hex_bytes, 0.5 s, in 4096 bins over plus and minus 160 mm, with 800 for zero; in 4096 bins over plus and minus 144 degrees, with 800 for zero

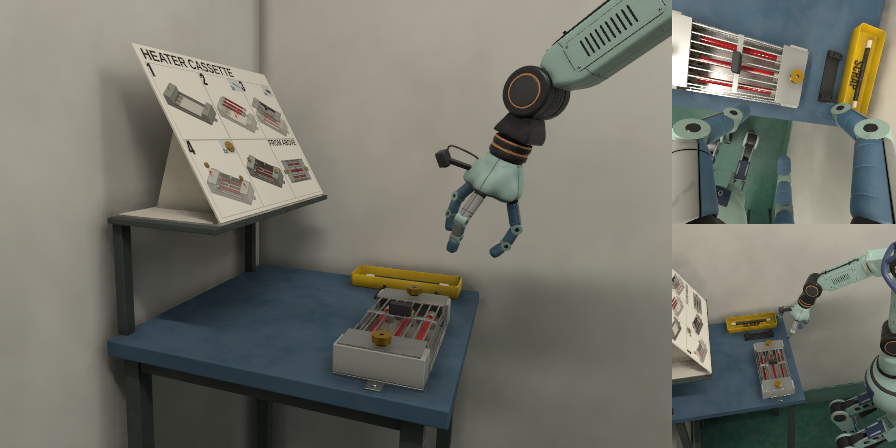R 226 171 823, -27 93 25, 62 -3 78, 85, tips 0 -51 147, 43 25 147, -44 26 147. Base. Camera 345, 1 18 98, 100 -3 0

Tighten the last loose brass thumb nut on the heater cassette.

6E37DA6F37EC85E72B45A80078580186783780179C83D802800800800
